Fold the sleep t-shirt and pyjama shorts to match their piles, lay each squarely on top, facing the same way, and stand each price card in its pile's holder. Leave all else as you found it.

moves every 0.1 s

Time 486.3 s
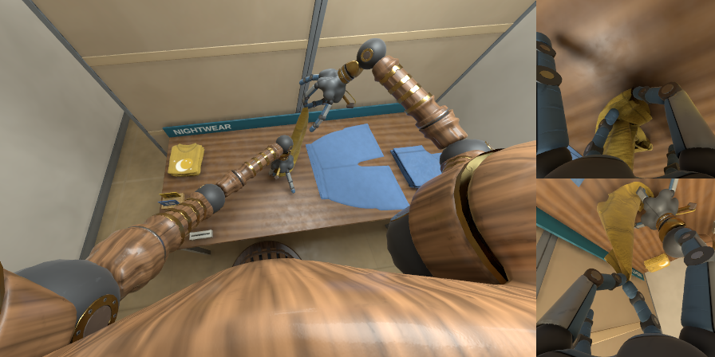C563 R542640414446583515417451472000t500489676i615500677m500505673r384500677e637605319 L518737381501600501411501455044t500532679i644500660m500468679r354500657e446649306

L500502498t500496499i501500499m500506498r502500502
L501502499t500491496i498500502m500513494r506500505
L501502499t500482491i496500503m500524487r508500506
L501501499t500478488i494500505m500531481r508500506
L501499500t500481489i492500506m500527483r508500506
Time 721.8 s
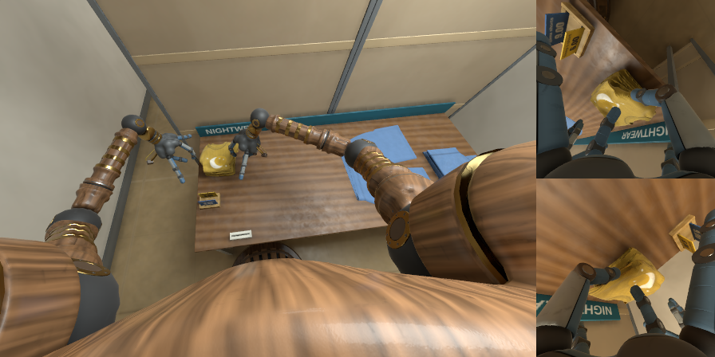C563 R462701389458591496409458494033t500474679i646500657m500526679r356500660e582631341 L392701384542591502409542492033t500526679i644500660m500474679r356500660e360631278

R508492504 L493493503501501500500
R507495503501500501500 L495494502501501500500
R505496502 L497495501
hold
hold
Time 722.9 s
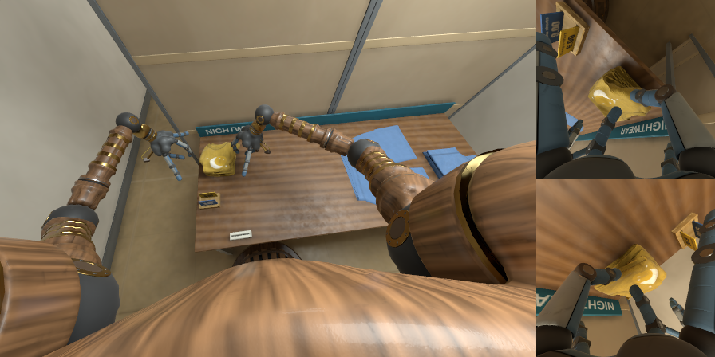C563 R464700393455589496411455493027t500476678i645500658m500523677r358500661e584630340 L388700387545589504411545493028t500524678i643500661m500477677r357500660e359628280

R504500510499499503500t500510495i496500503m500485492r501500501 L496500506501499497500t500489495i499500501m500516492r501500501
R504501513499499504500t500503501i503500497m500498501r496500497 L495500508501499497500t500497501i504500497m500502501r498500498
R505501515500499505500t500502499i504500497m500496499r498500498 L495501509501498496500t500499500i503500497m500501500r501500500
R506501517500499505500t500494503i508500493m500508505r496500496 L494501510501498495500t500493496i499500500m500510495r503500502
R506501518500499505500t500501502m500501503 L493501511501498495500t500499502i503500497m500499503r497500497
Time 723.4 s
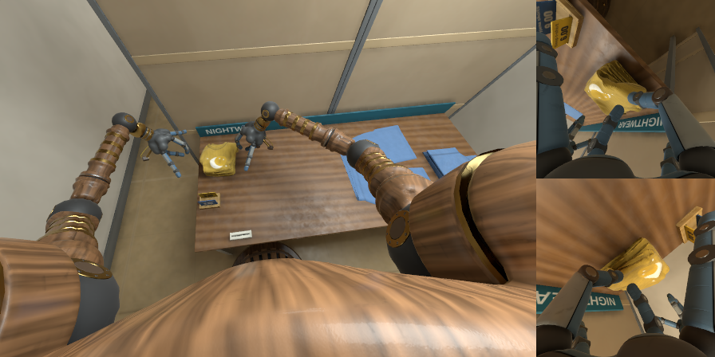C563 R466701401449586494415448491017t500480677i643500661m500517676r358500661e584631340 L385701392552586506415552491013t500517676i641500662m500485675r360500663e361627285

R505501517500498505500t500501502i503500497 L493500511501498495500t500501503
R505501518500498505500t500503501m500497501 L493501511501498496500t500503504m500494506
R505501517500499505500t500505500m500495500 L493501510501498496500t500497501m500501502
R505501515500499505500t500505500m500494500e492497506 L494500509501499496500t500495497i503500497m500507496r496500497
R505501513500499504500t500505500m500495500 L495499508501499496500t500486492i499500500m500521487r500499500
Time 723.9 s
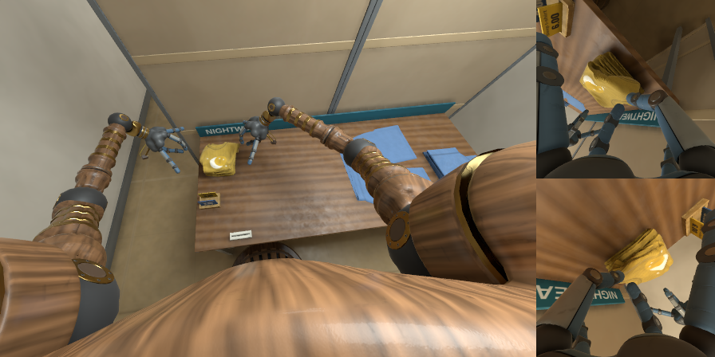C563 R468701411441580492420441489011t500484679i646500658m500515679r359500662e581630341 L381702399559580508420560490010t500514678i642500661m500485678r358500661e364624293

R505500512500499504500t500505500m500494500 L496500507500498497500t500497501i504500496m500504501r496500496
R504500509500499503500t500505500m500494500 L497500506500498498500t500501503m500497504
R503500507500500502500t500505500m500494500 L498499504501499498500t500501504m500497505
R502499506500500502500t500505500m500495499 L499499503t500497501m500503501
R502499504t500507496i498500502m500488493r497500497 L499499502500499499500t500495500
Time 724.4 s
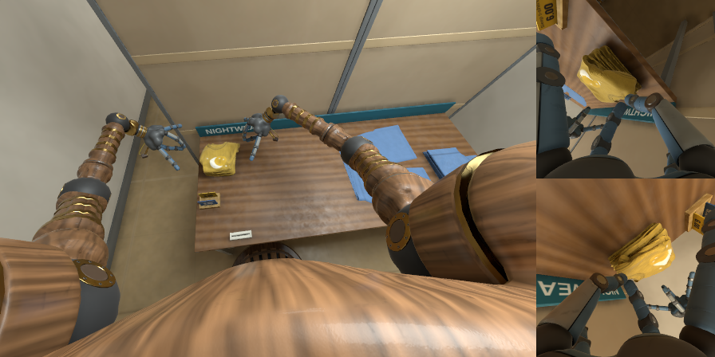C563 R469702417437577490424436488000t500491680i646500658m500509680r359500662e578629342 L379702402563577510424564488001t500510679i641500662m500490679r354500657e366622298

R502500501500500501500t500517489i493500506m500474482r500500499 Lt500495498i504500496m500506497r501500501
Rt500512493i492500506m500481489r508500506 Lt500487492i502500499m500519488r505500505
Rt500505497i492500506m500491495r512500509 L501498498t500483489i496500503m500524484r508500506
R501498499t500502499i492500506m500495498r505500504 Lt500491495i489500508m500514492r508500506
Rt500502498i492500505m500495497r497500498 Lt500498499i492500506m500504498r508500506
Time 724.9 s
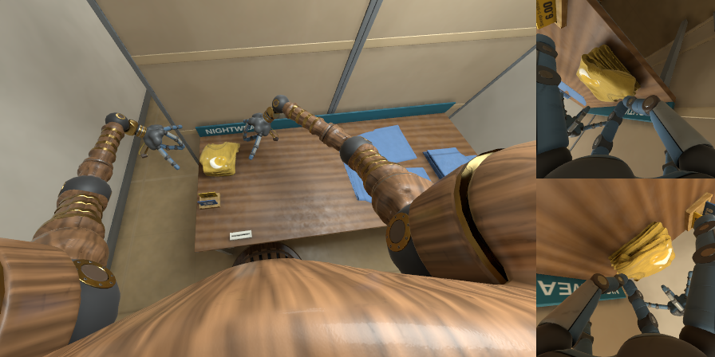C563 R469702417436577490424436488000t500492679i636500665m500507679r371500671e578629342 L378702403564577510424564488000t500507678i637500665m500493678r361500663e367621299

Ri492500505m500496497r494500495 Li492500506m500503498r508500506
Ri496500503r494500495 Lt500498498r508500505
Rt500503498i500500501r495500496 L503498498t500498498i499500500r507500505
Ri501500499 Li503500498r503500502
Ri501500499 Lm500503498r499500500
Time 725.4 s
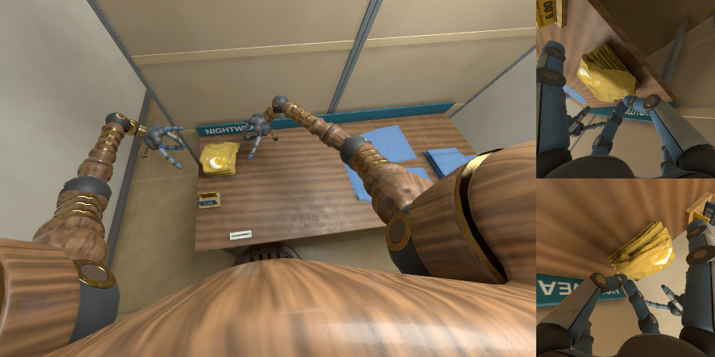C563 R469702417436577490424436488000t500491678i630500670m500507679r368500669e578629342 L379702403563577510424564488000t500508678i631500669m500492678r371500670e367621299

Rr494500496 Li501500499
Rt500502499 Li502500498
L501498499r499500499
Rm500496498e497499504 Li499500500e501497506
Rt500502498e498502504 L502497498e499501504
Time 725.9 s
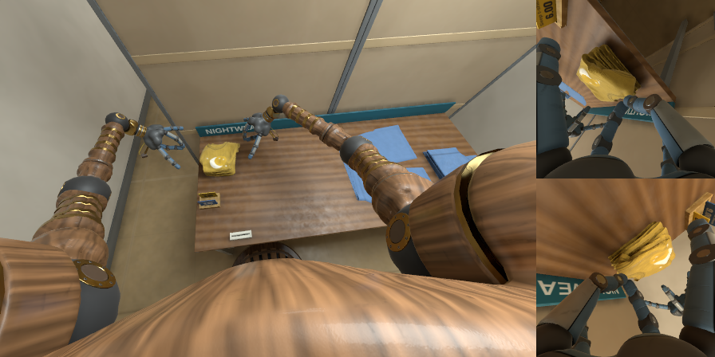C563 R469701417436577490424436488000t500491679i631500669m500507679r363500665e578629343 L378701403563577510424564488000t500508678i634500667m500492678r369500669e366621299

R502498499e499506504 Le498506503
Re500508505 Le498509502
Re501510505 Le497511502
R501498499m500497498e501511505 Le497512502
Re501512505 Lt500498499e497513502
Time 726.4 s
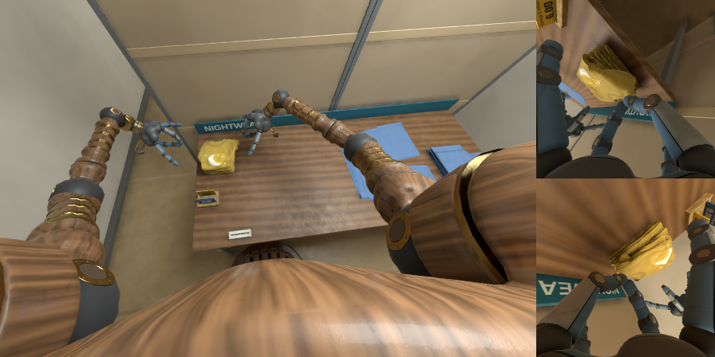C563 R469693417437577490424436488000t500491678i631500669m500507679r362500665e581627344 L379693403563577510424564488000t500508678i631500668m500492678r368500669e363620296

Re500512506 Le497513503
Re500512506 L501498499e497512503
Rt500502499e500512506 Le497512504
Re500512505 Le497512504
R501499499e500510505 Le498511504
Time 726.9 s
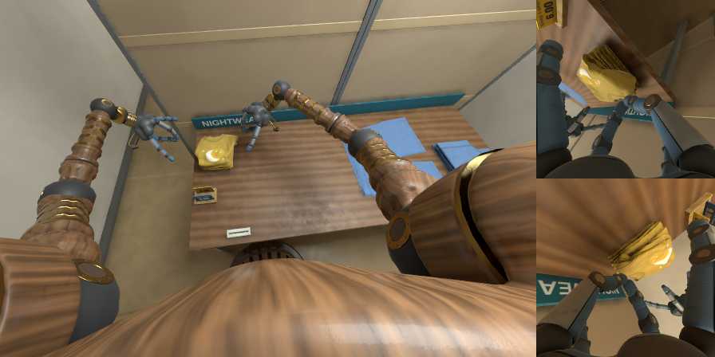C563 R469683417437577490424436488000t500491678i631500669m500507678r362500665e583623346 L378682403563577510424564488000t500509678i631500668m500492678r368500669e359617294

Re499508505 Le499509505
Re498507504 L502499499e500507505
R501500498 Le501504506
hold
hold
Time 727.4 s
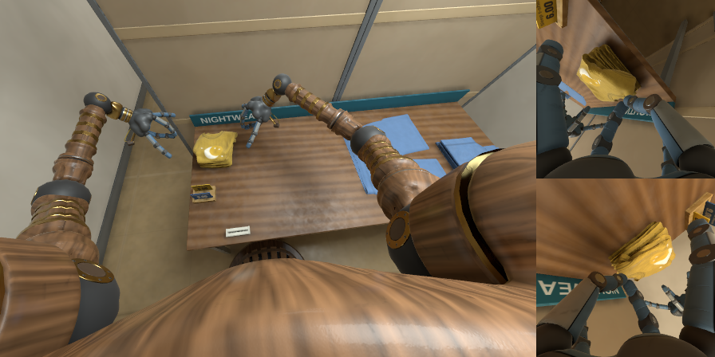C563 R469677417437577490424436488000t500491678i631500669m500507678r362500665e585621347 L378677403563577510424564488000t500509678i631500668m500492678r368500669e358616293

hold
R501500499
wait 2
L503500499
L506501499
L508502500t500500499i504500498m500500499r496500498
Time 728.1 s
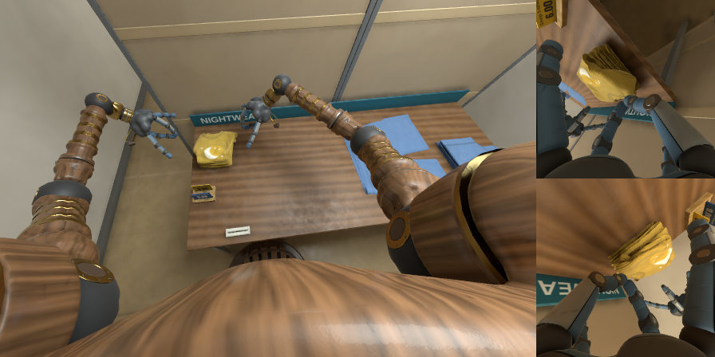C563 R469677417436577490424436488000t500491678i631500669m500507678r362500665e585621347 L379677403563577510424564488000t500509678i631500668m500492678r368500669e358616293

L508502500500500501500t500503500i510500493m500497500r490500493
L508502500t500509500i512500491m500490501r487500490
L509502500500500501500t500506501i510500491m500494501r493500494
L511503500t500509501m500490501r495500496
L512504500500501501500t500504500i503500497m500495500r497500497
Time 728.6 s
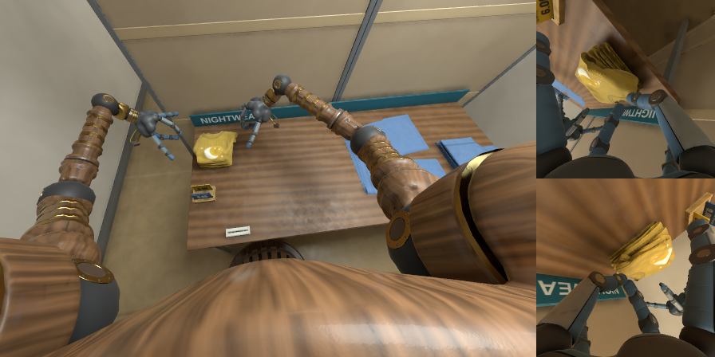C563 R469677417436577490424436488000t500491678i631500669m500507678r362500665e585621347 L384679404562577510424563488013t500517679i644500659m500484679r356500660e360618293

L512505501t500508500m500491500
L513505501500500501500t500502500m500497500r498500498
L513506501t500507500m500493500r496500496
L512507501500499501500t500503500m500497500
L512507500499498501500t500508500m500492500
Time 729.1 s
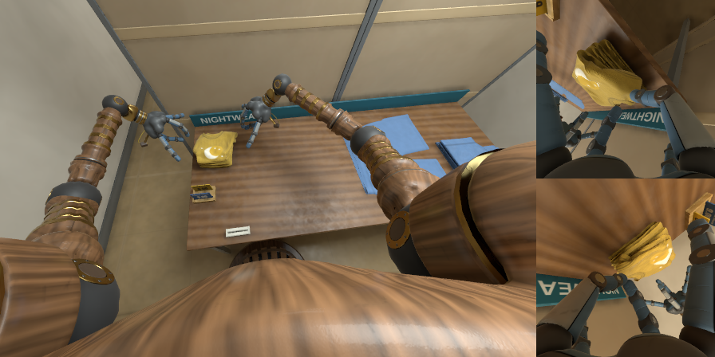C563 R469677417436577490424436488000t500491678i631500669m500507678r362500665e585621347 L390683405561579510422562488030t500525679i646500657m500476678r357500660e362621294

L511507500497497501500t500502500m500497500
L510508500496495501500t500507500m500493500
L509508500496495501500t500502500m500497500
L509508500497496501500t500508500m500492500e503500506
L508508500497496501500t500502500m500497500
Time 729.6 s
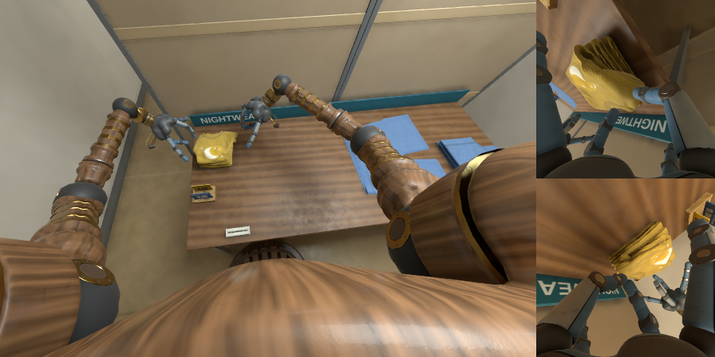C563 R469677417436577490424436488000t500491678i631500669m500507678r362500665e585621347 L395688405559580509423560478044t500532679i646500657m500469678r357500660e364622295

L507507500497495501500t500507500m500492500
L507507500497496500500t500502500m500497500
L506508500498498500500t500505500m500495500
L506508500t500501500m500498500
L506507499
